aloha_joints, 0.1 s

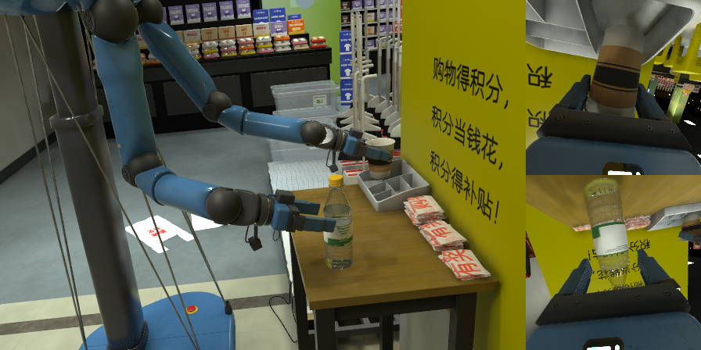R joints 49 -4 98 68 -64 -76, 503 -424 128, 93 19 -31, -20 98 0, 82. L joints -23 28 53 -57 -21 62, 764 5 117, 94 -6 -34, 6 100 0, 78. Torso joints 665. Camera 359 -1382 596, 2 94 -35, 99 -6 -9
[-0.394, 0.496, 0.923, -0.993, -0.375, 1.080, 0.83, 0.864, -0.071, 1.705, 1.185, -1.119, -1.333, 0.87, 0.665]

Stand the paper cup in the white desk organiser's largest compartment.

[-0.393, 0.524, 0.812, -1.187, -0.335, 1.288, 0.82, 0.799, -0.032, 1.617, 1.193, -1.038, -1.358, 0.87, 0.665]
